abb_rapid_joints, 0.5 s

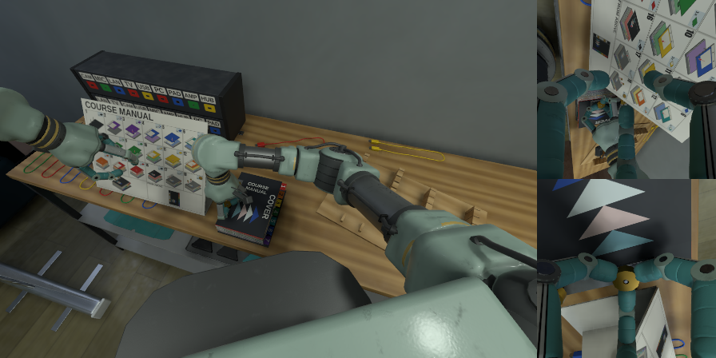R joints 62 7 -77 87 101 -119 12, 471 28 55, 0 0 -100, -22 97 0, 19, tips 0 -18 131, 15 8 131, -15 9 131. L joints 83 58 -80 105 -115 80 36, 546 255 234, 30 -34 -89, 94 25 23, 40, tips 0 28 147, 24 -14 146, -24 -14 146. Torso joints 421. Base. Head -13 52. Camera 100 -14 648, 59 -14 -79, -23 -97 0
T_ROB_R: MoveAbsJ [61.6,7.3,-77.1,86.8,100.8,-118.6,11.7], vmax, fine, tool0;
T_ROB_R: g_MoveTo 18.6;
T_ROB_R: Set_thumb [0.0,-17.9,131.2];
T_ROB_R: Set_index [14.9,8.1,131.1];
T_ROB_R: Set_middle [-14.6,8.8,131.4];
T_ROB_L: MoveAbsJ [83.1,58.4,-79.8,105.3,-114.9,80.5,35.7], vmax, fine, tool0;
T_ROB_L: g_MoveTo 40.0;
T_ROB_L: Set_thumb [0.0,28.1,146.7];
T_ROB_L: Set_index [24.2,-14.0,146.4];
T_ROB_L: Set_middle [-24.2,-14.0,146.4];
Set_torso [420.7];
Set_base [0.0,0.0,0.0];
Set_head [-13.1,52.1];

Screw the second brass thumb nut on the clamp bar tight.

T_ROB_R: MoveAbsJ [62.1,7.5,-77.7,86.9,101.1,-118.0,17.7], vmax, fine, tool0;
T_ROB_R: g_MoveTo 3.7;
T_ROB_R: Set_thumb [0.0,-7.8,124.1];
T_ROB_R: Set_index [0.9,0.3,120.3];
T_ROB_R: Set_middle [-0.6,-2.2,119.4];
T_ROB_L: MoveAbsJ [83.1,58.4,-79.8,105.4,-115.0,80.5,35.8], vmax, fine, tool0;
T_ROB_L: g_MoveTo 40.5;
T_ROB_L: Set_index [24.3,-14.3,147.0];
T_ROB_L: Set_middle [-24.3,-14.3,147.0];
Set_base [-0.1,0.0,0.0];
